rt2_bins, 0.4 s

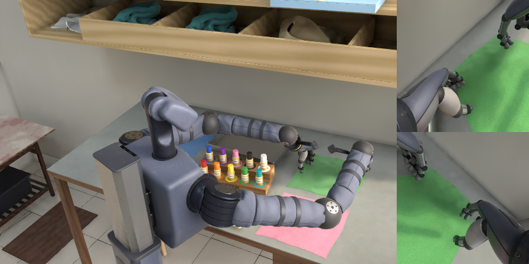R 716 -259 27, -3 4 -100, 89 45 0, 49, tips 15 15 124, 23 79 125, 6 79 125, -10 40 66, -22 39 59. L 654 -79 26, 1 -6 -100, -98 -18 0, 50, tips 15 -14 124, 21 -79 126, 4 -79 125, -12 -80 122, -27 -82 109. Base. Camera -564 -994 1128, 52 68 -52, 76 -65 -10

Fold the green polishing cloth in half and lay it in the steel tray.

0 128 128 124 128 128 128 124 128 128 128 128 128 128 128 128 128 128 128 128 128 128 128 128 128 123 128 128 128 122 128 128 128 128 128 128 128 128 128 128 128 128 128 128 128 128 128 128
